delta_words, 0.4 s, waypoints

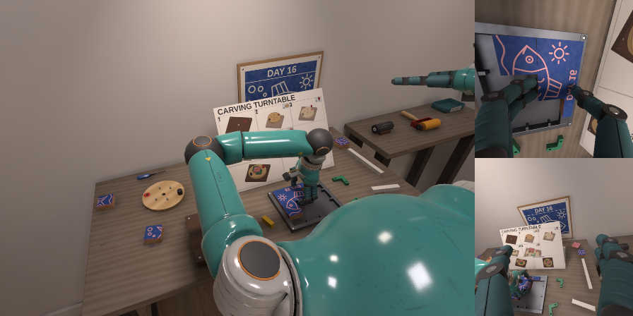R 439 254 644, -47 31 83, 88 17 44, 126, tips 0 -75 146, 12 74 147, -12 74 147. L 177 610 629, -9 97 23, -33 -24 91, 53, tips 0 35 146, 12 -34 147, -12 -34 147. Base. Camera 1471, -2 59 80, 100 4 0

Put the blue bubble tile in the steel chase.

R right 0 L up 11 near 2 close 1t500500500i500500500m500500500
